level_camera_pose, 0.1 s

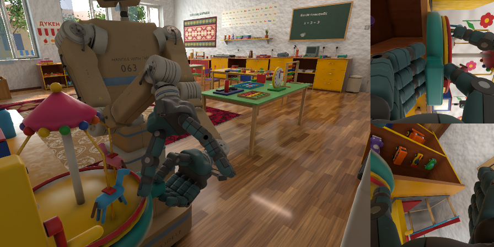R -7 264 404, 20 75 -63, 94 -33 -10, 156, tips 0 -97 180, 43 93 184, 14 93 184, -14 93 184, -43 93 184. L -70 372 520, -68 1 -73, -1 -100 -1, 30, tips 0 34 180, 43 -23 183, 14 -23 183, -14 -23 183, -43 -23 183. Camera 1107, -1 34 94, 100 2 0
R498566351520575437594467490156t500500500i500500500m500500500r500500500l500500500 L482593380432501427499400499030t500500500i500500500m500500500r500500500l500500500

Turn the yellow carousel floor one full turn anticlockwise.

R498568353521575437593466490156t500499500 L482593380432501427500400499016t500485496i500507498m500507498r500507498l500507498
